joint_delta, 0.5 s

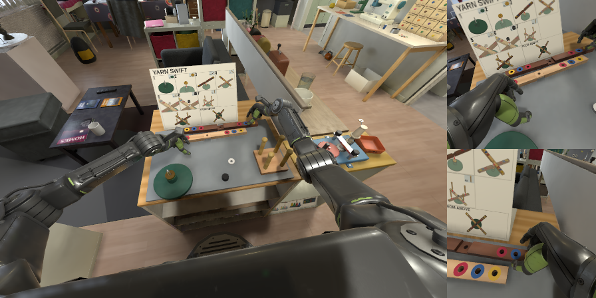R joints 48 20 -18 47 49 -51 11, 694 -245 64, 9 49 -87, 98 -18 0, 28, tips 15 17 125, 15 76 125, 6 44 74, -10 40 66, -21 39 60. L joints 51 41 -69 103 37 -54 75, 527 85 89, 1 -42 -91, -100 -4 1, 28, tips 15 -17 124, 15 -76 125, 6 -44 74, -10 -40 66, -21 -39 60. Torso joints 443. Head -9 53. Camera 97 -11 624, 59 -9 -80, -15 -99 0

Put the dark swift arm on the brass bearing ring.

R501500500501500499501499t500500500i500500500m500499500l500500500 L575364480239535539432499t500499500i500500500m500500500r499500500l500500500
